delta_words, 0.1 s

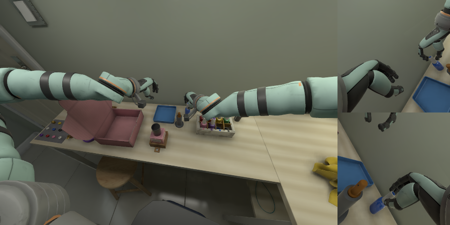R 64 402 395, -10 93 35, -24 -36 90, 21, tips 13 22 105, 17 56 105, 4 56 105. L -90 311 384, 16 94 30, -43 34 -83, 20, tips 13 -23 105, 18 -56 106, 3 -55 105. Base. Head 19 36. Camera 472, -6 75 66, 100 8 0

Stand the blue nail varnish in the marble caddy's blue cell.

R right 0 close 7t500506499i500497500m500496500 L right 0 tipaway 0t500501499i500500500m500500500 B500500500 E500499
